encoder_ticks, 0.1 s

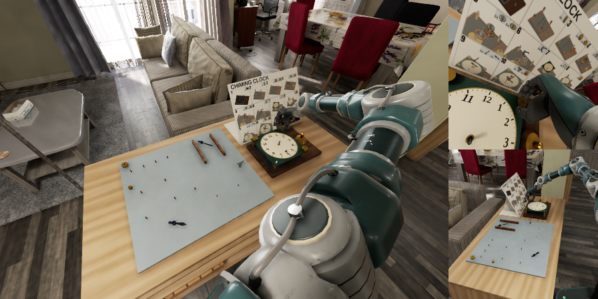R joints 52 98 -90 64 126 -24 -18, 331 -749 86, -1 1 -100, 84 -54 -1, 18, tips 13 29 124, 23 60 125, 6 63 125, -10 41 57, -21 40 52. Torso joints 652. Base. Head -49 47. Camera 104 -66 643, 45 -51 -74, -75 -66 0
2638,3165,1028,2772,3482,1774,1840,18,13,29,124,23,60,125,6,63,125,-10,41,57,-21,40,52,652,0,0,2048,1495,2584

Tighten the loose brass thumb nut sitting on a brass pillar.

2541,3175,1110,2818,3246,1797,2180,3,18,49,117,22,51,122,6,52,120,-11,42,56,-21,41,51,652,0,0,2048,1496,2584
